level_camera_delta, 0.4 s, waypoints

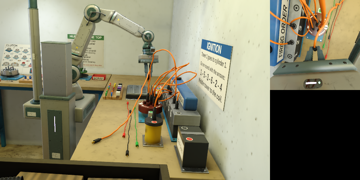R 93 294 1454, 6 98 -20, -95 -1 -31, 14. Base. Camera 512, 1 26 97, 100 -4 0

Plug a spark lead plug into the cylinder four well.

R533475464472482488486 B500500500
